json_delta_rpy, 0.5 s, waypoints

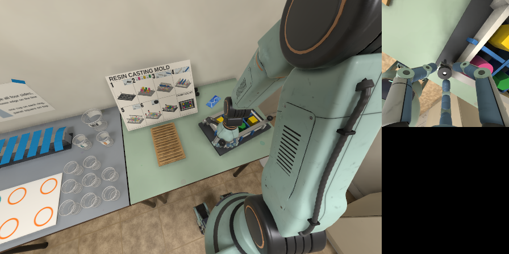R 291 -64 888, -1 0 -100, 16 -99 0, 37, tips 0 -28 146, 24 11 146, -22 15 147. Base. Camera 38 187 1515, 51 -18 -84, -33 -94 0

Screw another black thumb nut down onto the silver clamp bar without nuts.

{"arm": {"position": {"x": -0.1, "y": 0.1, "z": 13.9}, "grip": 0.27, "thumb": {"thumb_x": 0.0, "thumb_y": 0.7, "thumb_z": 0.4}, "index": {"index_x": -0.5, "index_y": 1.4, "index_z": 0.7}, "middle": {"middle_x": -1.5, "middle_y": -1.3, "middle_z": 0.1}}, "base": {"forward": 0.0, "left": 0.2, "turn_left": 0.0}}
